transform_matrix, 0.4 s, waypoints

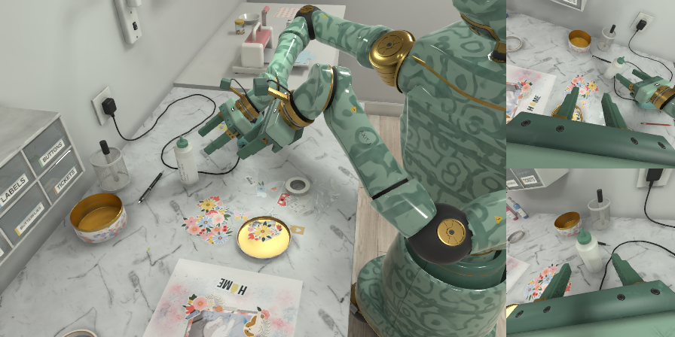R 545 -444 873, 82 -21 -53, -25 -97 -1, 75. L 539 -224 992, 49 -54 -69, -70 -71 5, 43. Camera 829 335 1458, -36 -67 -64, -86 51 -5
right matrix: 0.507 -0.250 0.825 0.545 -0.143 -0.968 -0.205 -0.444 0.850 -0.014 -0.527 0.873; gripper: 0.075
left matrix: 0.516 -0.704 0.488 0.539 -0.460 -0.708 -0.535 -0.224 0.722 0.052 -0.690 0.992; gripper: 0.043

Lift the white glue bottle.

right matrix: 0.496 -0.233 0.837 0.546 -0.116 -0.972 -0.202 -0.448 0.861 0.003 -0.509 0.875
left matrix: 0.472 -0.748 0.467 0.536 -0.528 -0.664 -0.529 -0.229 0.706 0.003 -0.708 0.999
